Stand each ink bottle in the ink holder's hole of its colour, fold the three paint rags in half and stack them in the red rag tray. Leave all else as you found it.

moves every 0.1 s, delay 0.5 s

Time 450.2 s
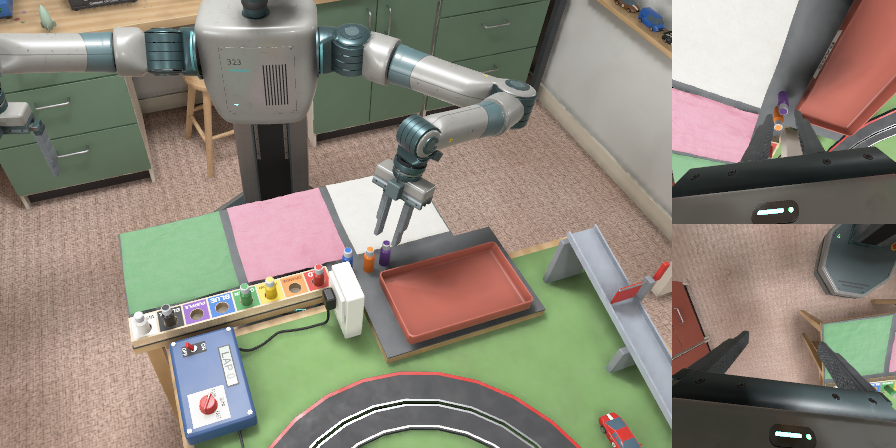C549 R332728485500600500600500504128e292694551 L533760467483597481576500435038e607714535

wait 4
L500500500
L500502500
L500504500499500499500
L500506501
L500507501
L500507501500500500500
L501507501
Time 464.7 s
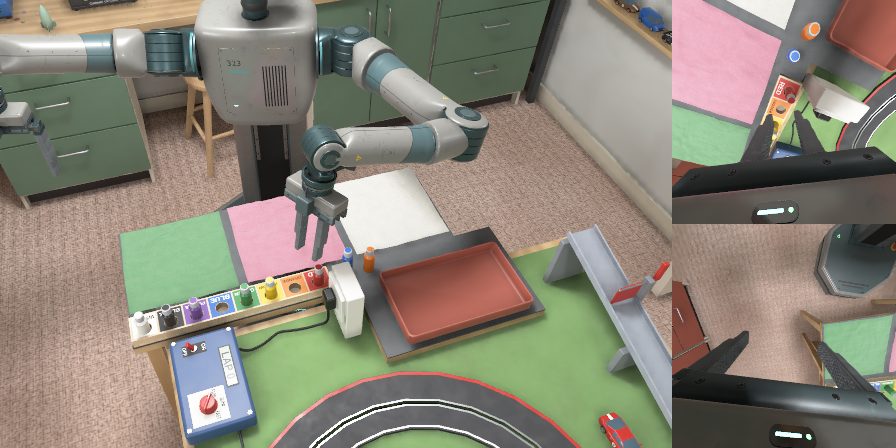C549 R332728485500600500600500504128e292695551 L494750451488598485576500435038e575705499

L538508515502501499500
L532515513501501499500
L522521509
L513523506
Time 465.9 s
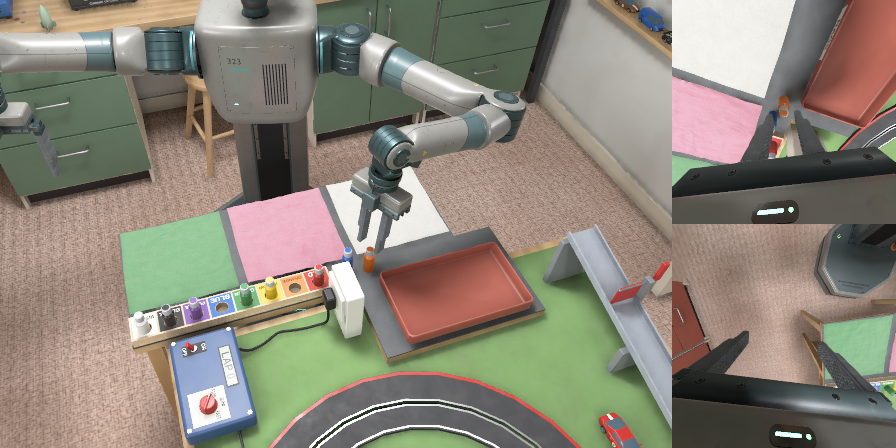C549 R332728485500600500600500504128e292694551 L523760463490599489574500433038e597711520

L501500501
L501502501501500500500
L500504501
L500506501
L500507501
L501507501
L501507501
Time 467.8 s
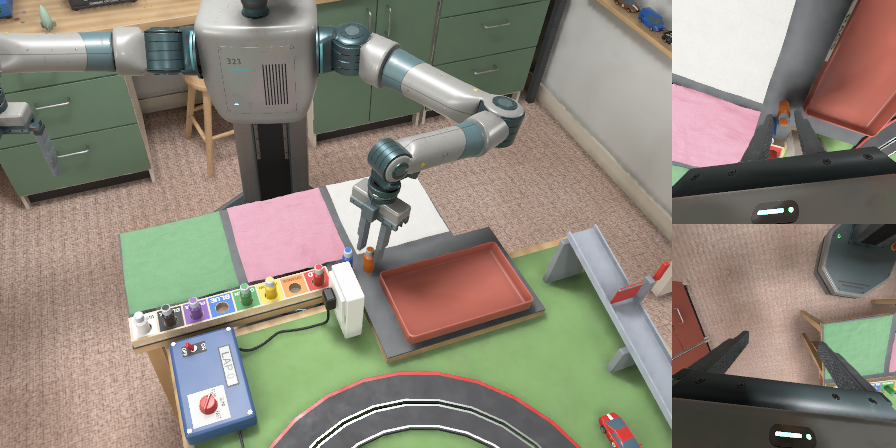C549 R332728485500600500600500504128e292694551 L523768463490599490574501433038e597715520

L501507501
L501507501
L501507501
L500506501
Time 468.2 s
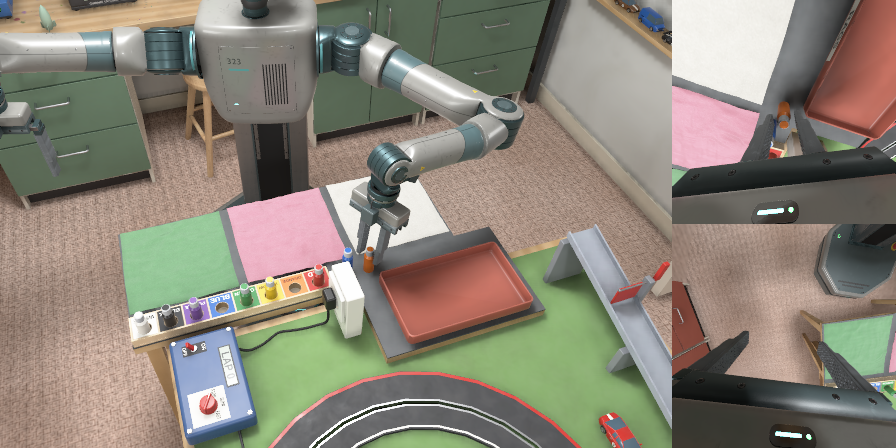C549 R332728485500600500600500504128e292694551 L523771463490599490574501433038e597716520

L500504501
hold
hold
hold
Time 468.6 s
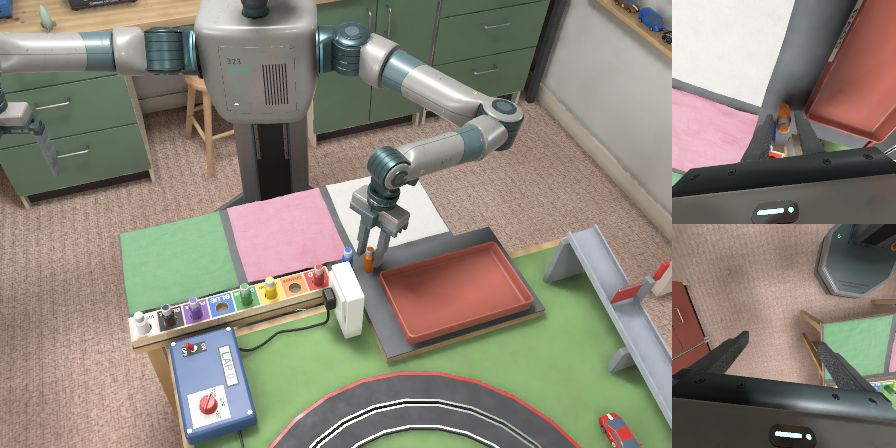C549 R332728485500600500600500504128e292694551 L523773463490599490574501433038e597718521

L501499501500500500496
hold
L501499501500500500496
hold
L500499501500500500496
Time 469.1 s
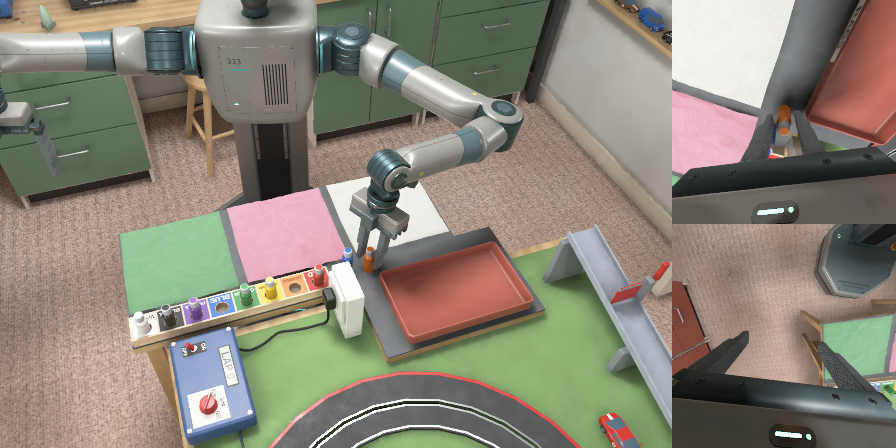C549 R332728485500600500600500504128e292694551 L523774463490599490574500433038e597718521

hold
L500499501500500500496
hold
L501499501500500500496
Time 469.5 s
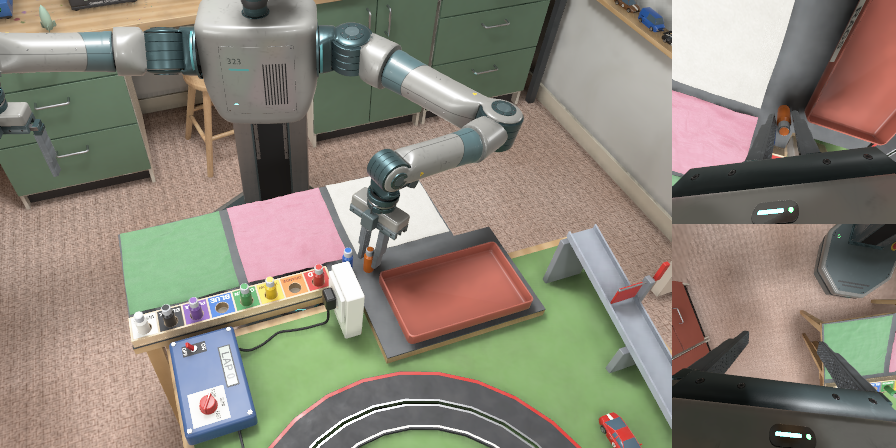C549 R332728485500600500600500504128e292694551 L523774463490599490574501433030e597718521

hold
hold
hold
hold
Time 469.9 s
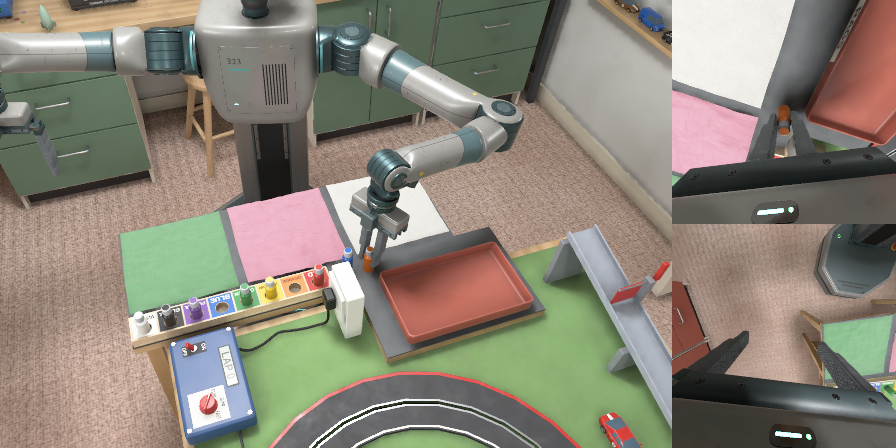C549 R332728485500600500600500504128e292694551 L523774463491599491574501433024e597718521

hold
L500493500
L500485500
L500473500
L500465501e498482496
L500457501e498479495
L499453501e495476494
L494450499
L486451495
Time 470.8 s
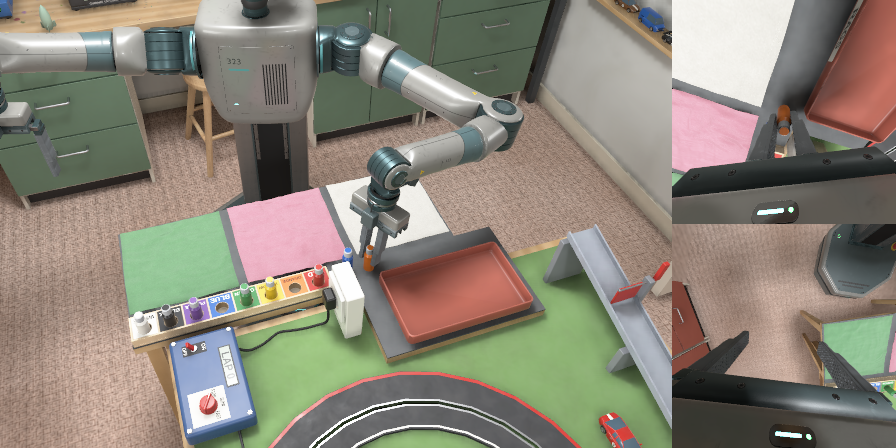C549 R332728485500600500600500504128e292694551 L523771463490599490574501433024e597717520

L472462488
L459476483499499500500
L450489479499498500500
L448496479
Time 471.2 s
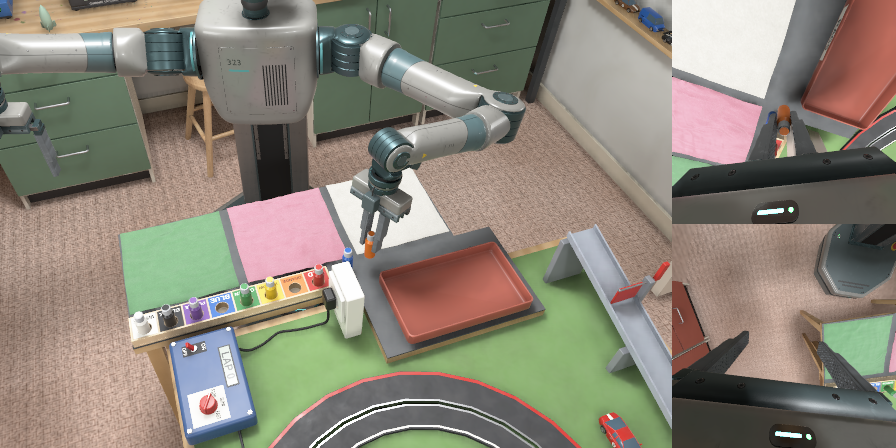C549 R332728485500600500600500504128e292695551 L523756463491599490574500433024e596709519

L451499480
L455499482499499500500e462494472
L460499483499498500500
L463499485
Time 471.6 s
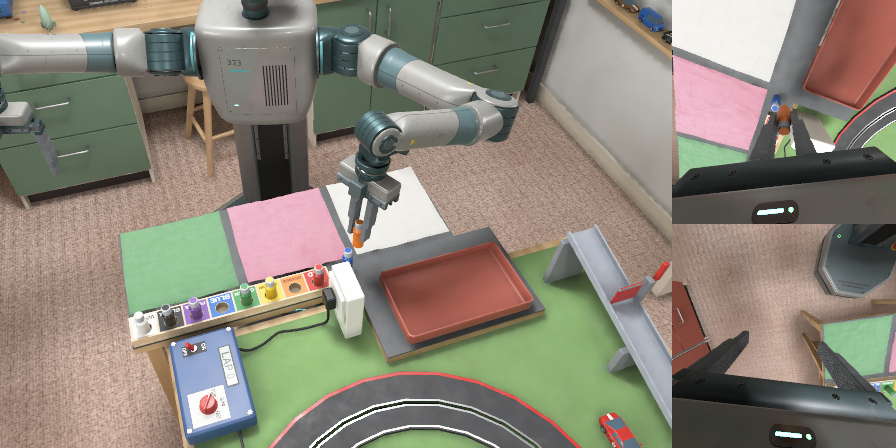C549 R332728485500600500600500504128e292695551 L512746457491599490574500433024e586704509

L466500486
L468502487
L473507489499499501500
L477513491
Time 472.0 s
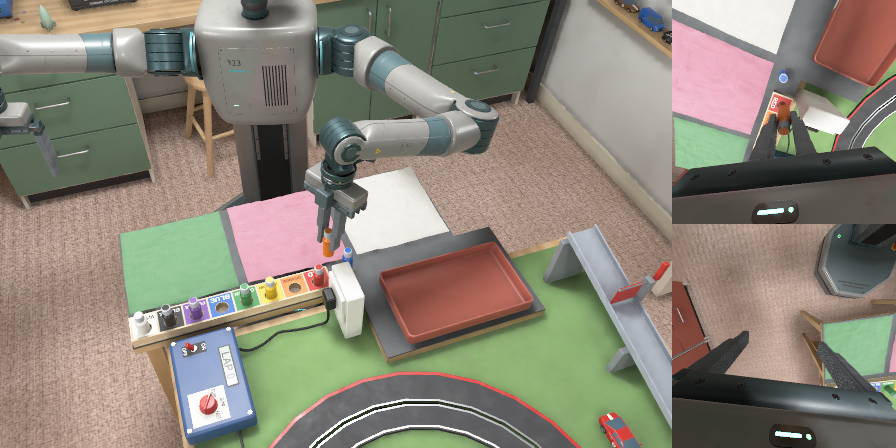C549 R332728485500600500600500504128e292695551 L496746451491599490575500434024e573702499

L484519494
L490524496
L495527499500500500500
L498528500
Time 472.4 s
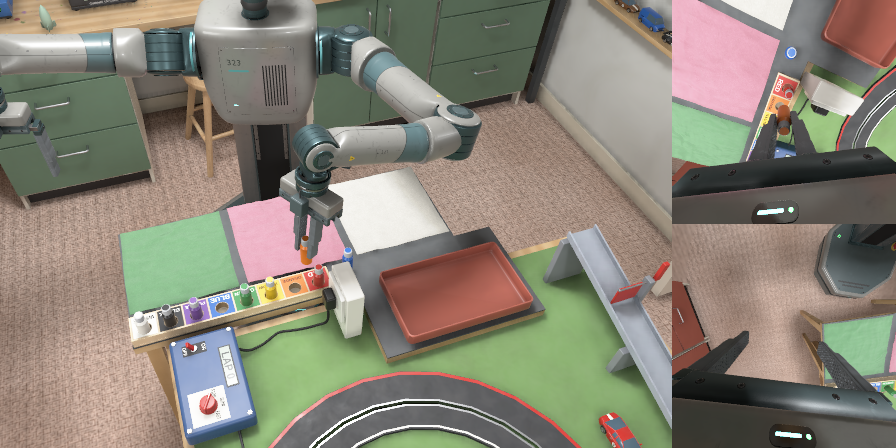C549 R332728485500600500600500504128e292695551 L485747446491599489576500435024e563702493

L500528501
L501526501
L501521501
L501515501
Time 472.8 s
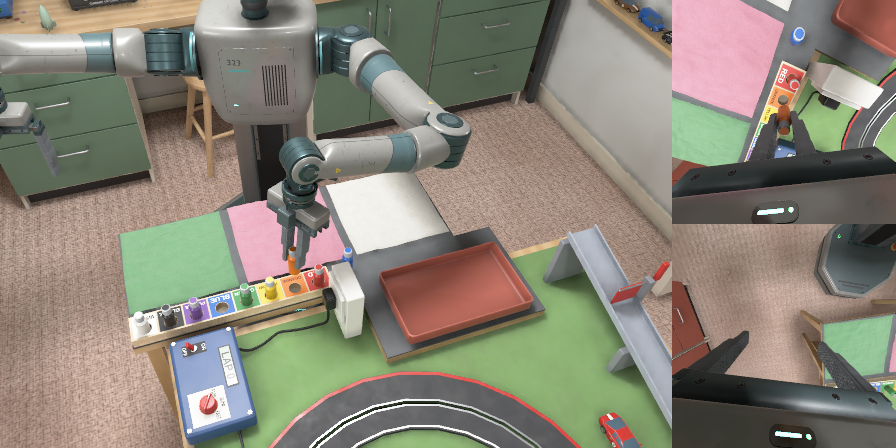C549 R332728485500600500600500504128e292695551 L481754444491599489577500436024e560706491

hold
hold
hold
hold
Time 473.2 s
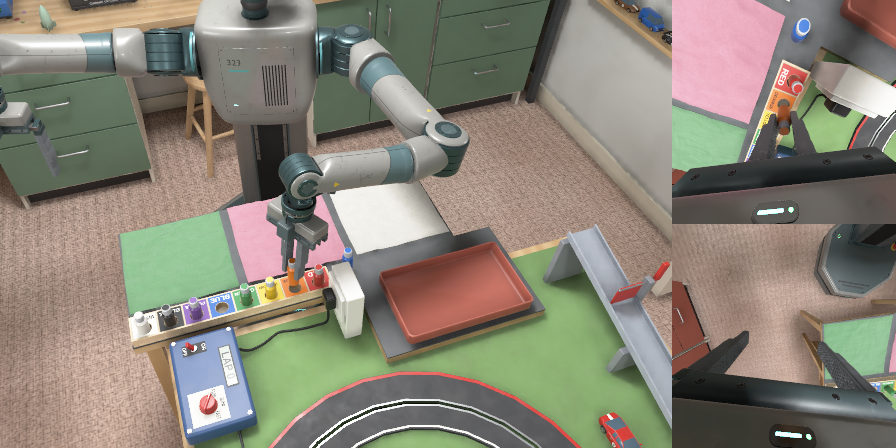C549 R332728485500600500600500504128e292695551 L480763444491599489577500436024e560711491

L501500501
L502503502
L502505502500499500500
L502506502e500501500
L501506501
L501506501
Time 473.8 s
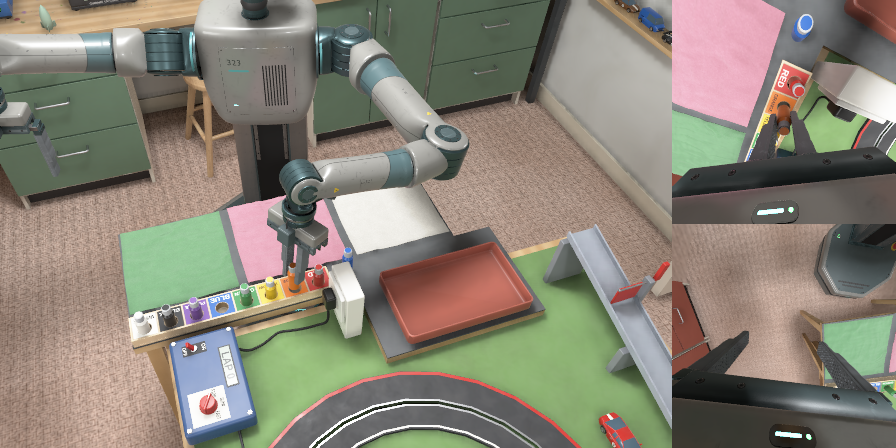C549 R332728485500600500600500504128e292695551 L480765444491599489577500436024e560712491

L501506501
L501507501
L501506501
L501506501
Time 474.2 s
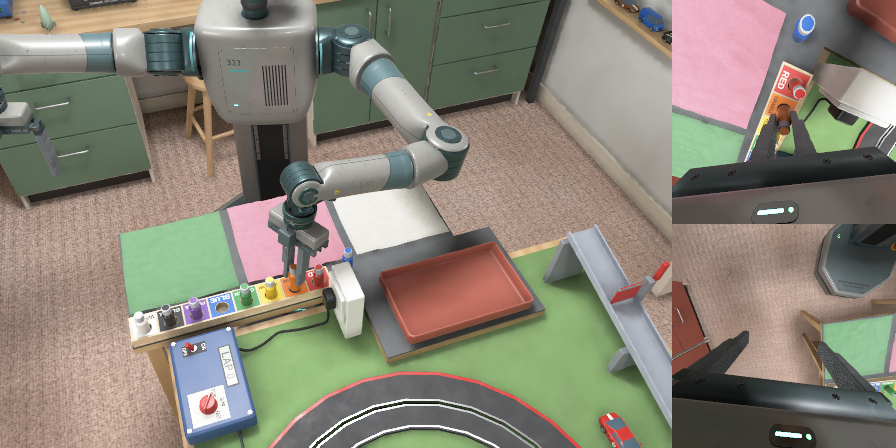C549 R332728485500600500600500504128e292695551 L481768444491599489577500436024e561713491

L501506501
L500506501
L500506501
L500505501
